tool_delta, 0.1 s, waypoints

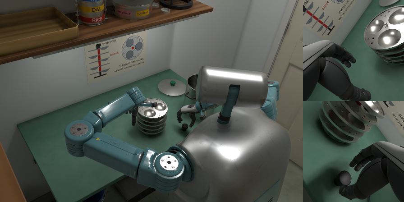R 244 989 1079, 0 100 0, -83 0 55, 48, tips 15 16 124, 21 78 125, 5 79 125. L -44 849 948, 0 100 0, 30 0 -95, 70, tips 15 -5 124, 21 -89 126, 4 -89 125. Base. Camera 1042, 4 62 78, 100 -6 0

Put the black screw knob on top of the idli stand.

R503500519499500500501t500500500i500500500m500500500 L500500500500500500499t500500500i500499500m500501500 B500499500
